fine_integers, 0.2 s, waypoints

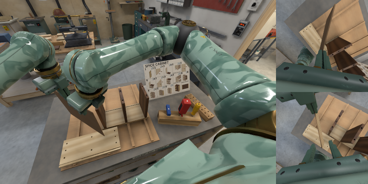R 391 -5 1236, 36 21 -91, 51 -86 0, 45. L 506 67 1217, 0 1 -100, 50 -86 -1, 2. Base. Head -30 45. Camera 93 -41 1553, 61 -35 -71, -50 -87 0
39053,-541,123634,-28653,-7835,-6195,4474,50638,6721,121674,-30212,-8138,-9,212,0,0,0,-5247,7857

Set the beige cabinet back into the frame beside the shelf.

39560,-48,122178,-28582,-7732,-6360,4474,50618,6771,121722,-30271,-8154,96,0,1,2,2,-5219,7853
